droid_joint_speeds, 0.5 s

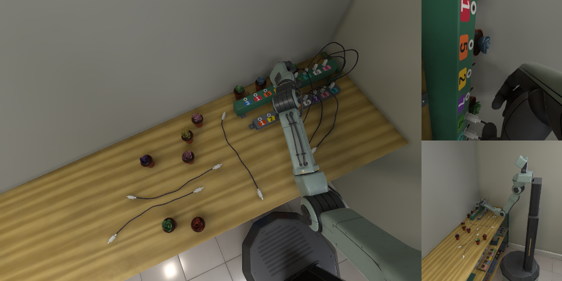R joints 15 22 85 -33 -49 -38, 730 -305 116, 10 -86 -49, 99 14 -4, 14, tips 22 33 128, 23 80 131, 8 53 88, -14 49 78. Torso joints 691. Base. Camera 347 191 840, 38 -8 -92, -45 -88 -11

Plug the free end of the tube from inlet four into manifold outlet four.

[0.17, 0.00, 0.43, 0.82, -0.74, -0.34, 0.88, 0.000, 0.000, 0.000, 0.000, 0.000, 0.000, 0.001, -0.001, 0.002, 0.000, 0.000, 0.002, 0.000, 0.000, 0.000, 0.000]
